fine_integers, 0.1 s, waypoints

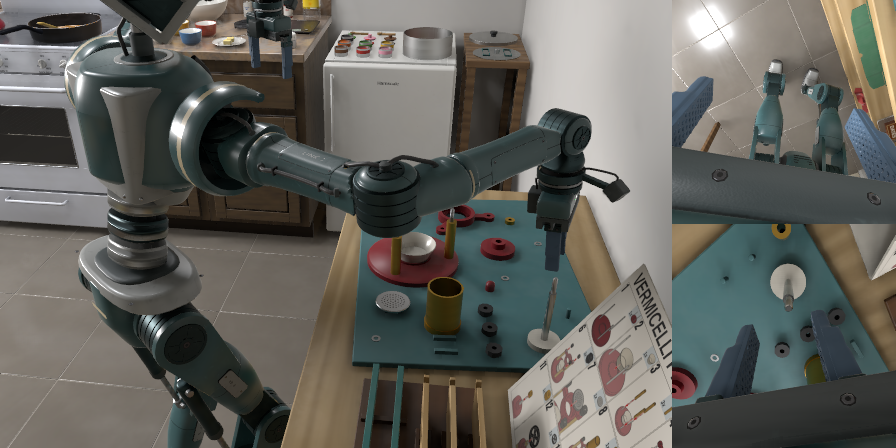R 378 -634 1042, 3 -9 -100, -93 -37 1, 44. L 409 154 1175, -1 0 -100, 0 -100 0, 110. Base. Camera -459 -1047 1608, 57 65 -50, 74 -67 -1
37829,-63415,104166,25440,-17331,1218,4441,40896,15357,117516,-31385,-11,102,11000,0,0,0

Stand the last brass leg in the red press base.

39110,-70606,99583,25471,-17158,1299,4441,40922,15268,117531,-31412,-5,-14,11000,-9,8,1
